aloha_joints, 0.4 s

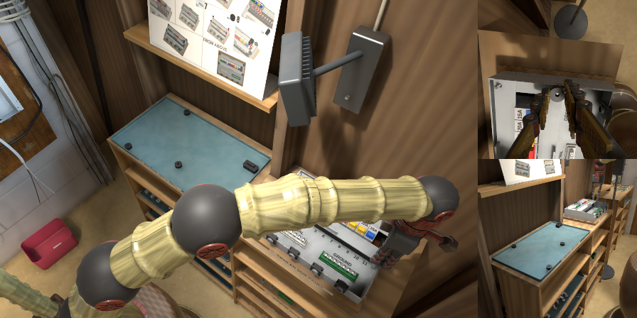R joints 45 28 15 62 0 74 -139, 528 -497 106, 1 0 -100, -100 -6 -1, 23. Torso joints 14. Base. Camera 65 -386 919, 51 35 -79, 55 -84 -1
[0.789, 0.486, 0.269, 1.086, 0.008, 1.295, -2.422, 0.17, 0.014, 0.000, 0.000, 0.000]

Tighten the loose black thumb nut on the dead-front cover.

[0.789, 0.482, 0.271, 1.090, 0.005, 1.289, -1.567, 0.13, 0.014, 0.000, 0.000, 0.000]
